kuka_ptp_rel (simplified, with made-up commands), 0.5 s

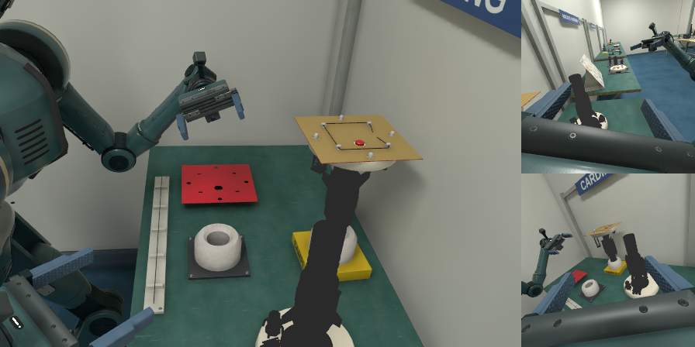R joints -22 28 70 128 -59 80 -36, 293 -382 1094, 76 65 -7, 64 -76 -9, 110. L joints 28 11 -1 112 94 -85 119, 437 57 1091, 7 -99 -7, -93 -4 -36, 110. Torso joints 374. Base. Camera 380 -777 1505, 16 83 -54, 99 -15 7

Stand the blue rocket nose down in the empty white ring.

L: PTP_REL {A1 -1.03, A2 -0.69, A3 -2.56, A4 2.07, A5 -6.05, A6 3.07, A7 -8.40}
